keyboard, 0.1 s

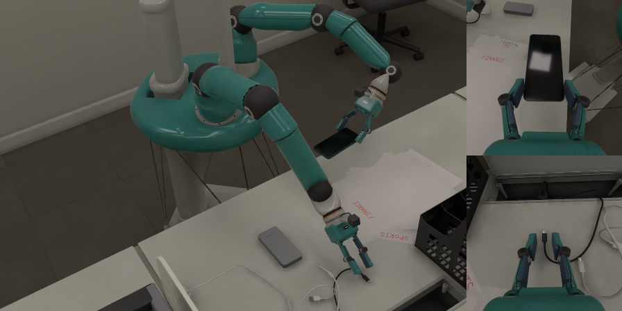R 245 1239 972, 42 62 -67, -85 0 -53, 28. L 278 1154 1431, -60 65 -46, -61 0 79, 71. Camera 1276, -5 65 76, 100 8 0

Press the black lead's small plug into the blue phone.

R> d2 f4 s3 L> x11
